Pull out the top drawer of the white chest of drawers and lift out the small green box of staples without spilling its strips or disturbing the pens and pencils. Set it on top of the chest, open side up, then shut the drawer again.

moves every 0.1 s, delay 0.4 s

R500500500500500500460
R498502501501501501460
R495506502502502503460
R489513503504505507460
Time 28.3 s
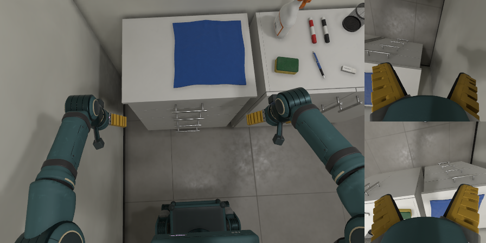C577 R572700296500600500400500495087e589614222 L435701293500600500400500495087e442618216

R484519505506508510467
R481523505507510512500
R479524506508511513500
R479524506508513514500
R479525506507513514500
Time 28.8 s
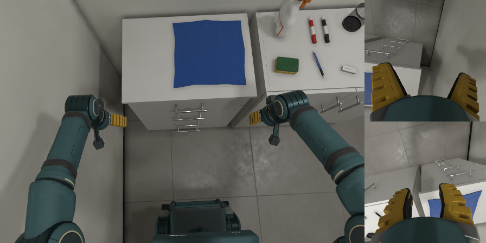C577 R569704297494600504400494500049e589614223 L435701293500600500400500495087e442618216

R479525506506513513500
R480525506505514512500
R479525506505515512500
R479525506505515512500
R478526506504515512500
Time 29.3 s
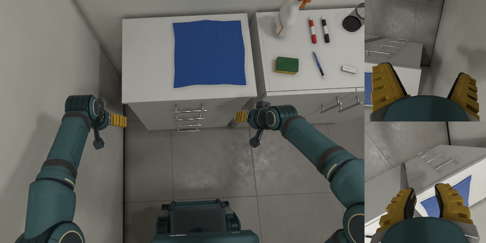C577 R558716301473594520406470518037e591618227 L435701293500600500400500495087e442618216

R478526506504515512500
R478526507504515511500
R478528506504516511500
R477528506504517510500
R477528507504517509500
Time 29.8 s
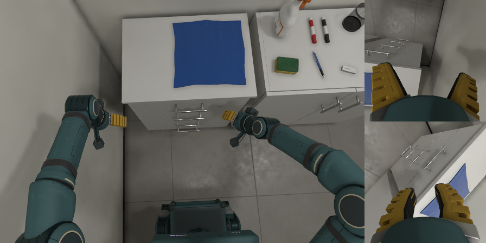C577 R547730304462585536423449538037e593626234 L435701293500600500400500495087e442618216

R476528507505517509500
R476529507505517508500
R475529507506517507500
R475529507506517507500
R475530507507517506500
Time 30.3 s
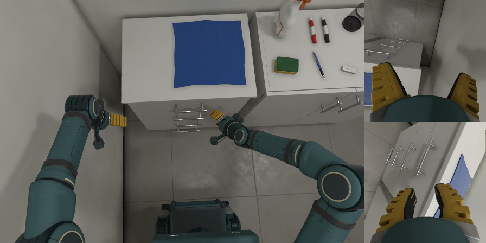C577 R535744308461575553447434554037e592639245 L435701293500600500400500495087e442618216

R476529508508517505500
R476528507510517504500
R476528506511517504500
R477526506511515504500
R480524506512514503500
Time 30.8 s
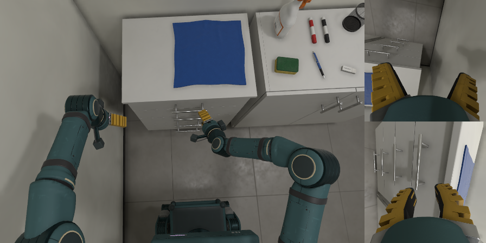C577 R522760312472564572474423558037e585659256 L435701293500600500400500495087e442618216

R483519505511512502500
R488513503507508501500
R493507501504504501500
R498503500
hold
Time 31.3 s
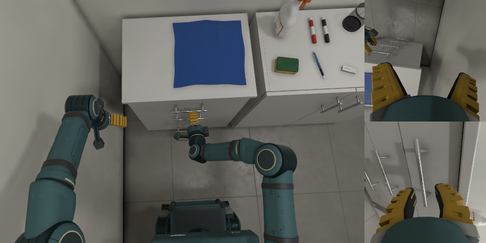C577 R511773315490547588494412547037e570683261 L435701293500600500400500495087e442618216

hold
R500500501
R500502505
R500505510
R499508517
R499510521
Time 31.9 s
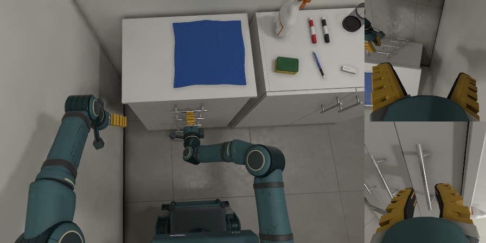C577 R508776315495543590498409542037e564690261 L435701293500600500400500495087e442618216

R499508519
R499506513
R499503507
hold
hold
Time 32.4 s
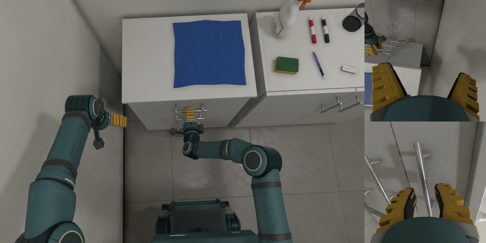C577 R508779322495543590498410542037e562693261 L435701293500600500400500495087e442618216

R500499499500501500463
hold
R500500500
hold
hold
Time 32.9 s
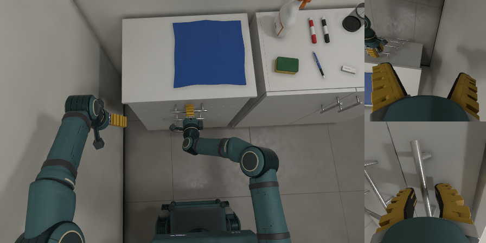C577 R508781326495543590498410543037e561696261 L435701293500600500400500495087e442618216

hold
hold
hold
R500501497
R500501493
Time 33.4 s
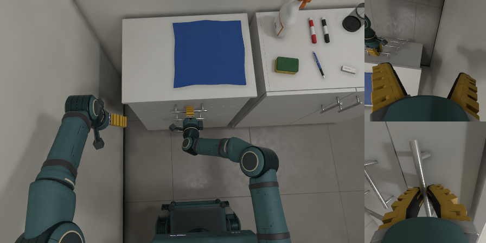C577 R508781326496543590498410542009e561696261 L435701293500600500400500495087e442618216

R501501484
R501501475
R502501462
R502502454
R502502451
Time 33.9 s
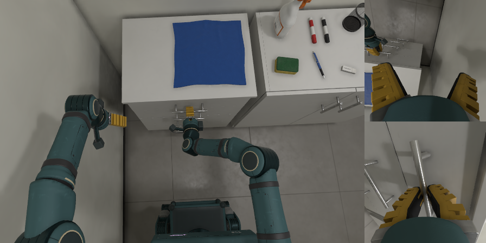C577 R508780325496542591498409542008e561695261 L435701293500600500400500495087e442618216

R502501451
R502501448
R503501448
R502501449
R502501449
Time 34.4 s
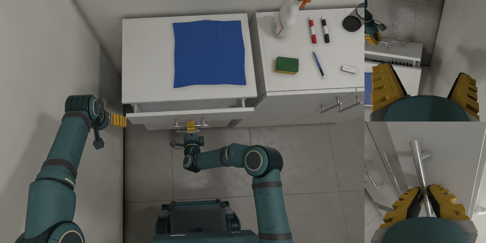C577 R509780305496542591498409542009e564693261 L435701293500600500400500495087e442618216

R502501449
R502501449
R502501451
R502501456500499500500
R502501464
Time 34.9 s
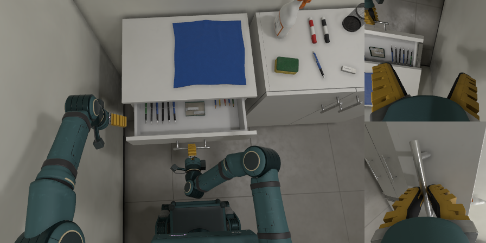C577 R511780279496542591498409542008e563696261 L435701293500600500400500495087e442618216

R501501471
R501501481
R500501488
R500501494
hold
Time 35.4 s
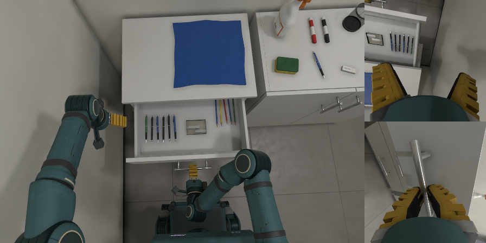C577 R512780257495542591498409542009e558704259 L435701293500600500400500495087e442618216

hold
hold
L503503501499497499460
L508507502498494497460
L514513504496490495460
L519518506494486494500
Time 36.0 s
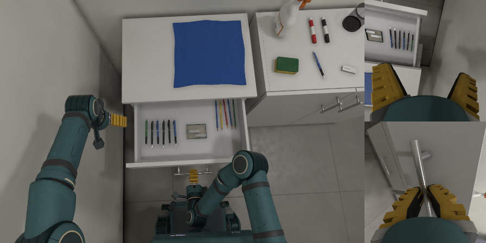C577 R512780252495542591498409542009e557707258 L435701293500600500400500495087e442618216

L522521507493484493460
L523522507493483493461
L522521506494483493500
L523521506494482492500
L523521507494482492500
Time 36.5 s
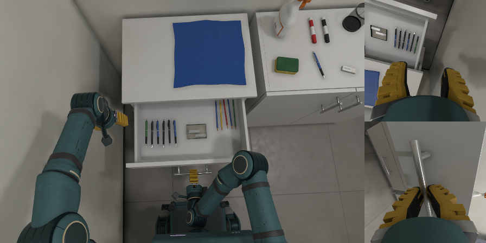C577 R512780252495542591498409542009e557707258 L439705294505600496401504484059e443621221

L523522507493483492500
L523522506493483492500
L522521506494483492500
L522520507494483493500
L523521507494483492500
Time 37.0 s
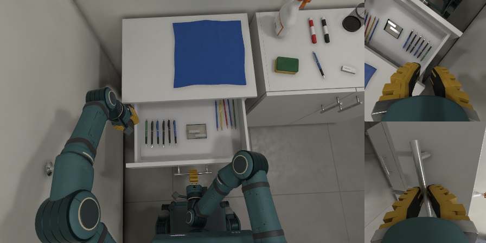C577 R512780252495542591498409542009e557707258 L451717298521597488413513453020e445629231

L522521507494483492500
L522522506494482492500
L523522507493483492500
L523522507493483492500
L522521507494483493500
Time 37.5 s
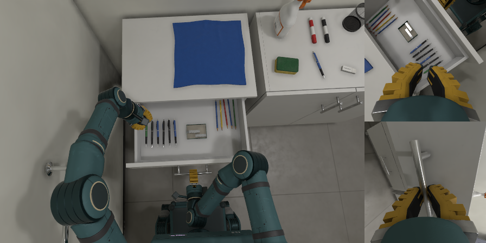C577 R512780252495542591498409542009e557707258 L465729302540590485436516425011e446639238

L523521506494482493500
L523521506494482492500
L523522507494482492500
L525526507493483492500
L528530507494484493500
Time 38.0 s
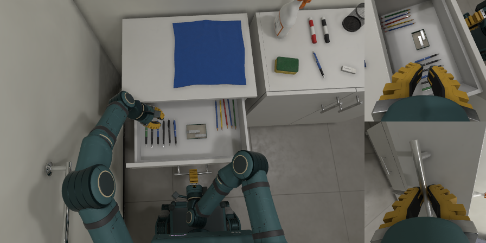C577 R512780252495542591498409542009e557707258 L477740305556582490465512407011e446648244

L530537506495487495500
L529540504497491497500
L524533502499496498500
L515522501
L507511501
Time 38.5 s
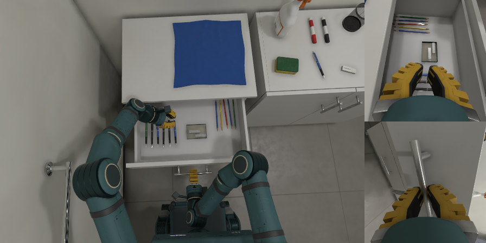C577 R512780252495542591498409542009e557707258 L490754309568573500497503400011e447660248

hold
hold
hold
L504503500
L510506501
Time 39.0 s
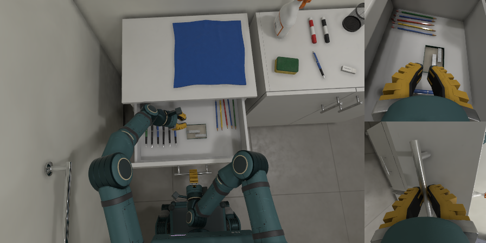C577 R512780252495542591498409542009e557707258 L500768310571571503505499400011e451672252

L520511501
L527516502
L533521502
L534521503
L535521502
L532520502
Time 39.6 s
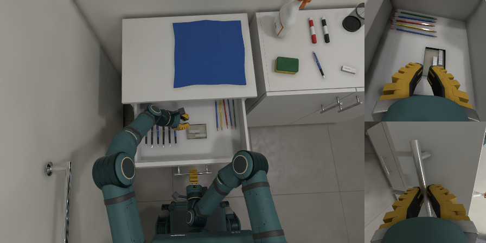C577 R512780252495542591498409542009e557707258 L505770311571571503505500400011e454674253

L523519501
L511517501
L504514500
L502510500
L501506500
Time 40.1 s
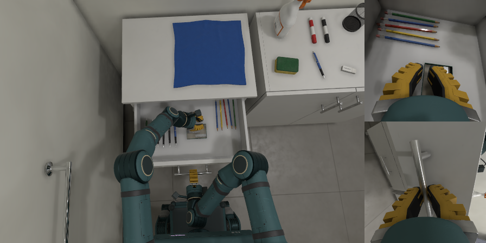C577 R512780252495542591498409542009e557707258 L522781312571571503504500400011e466686256

hold
L500503500500499500497
hold
L500503500500500500503
hold
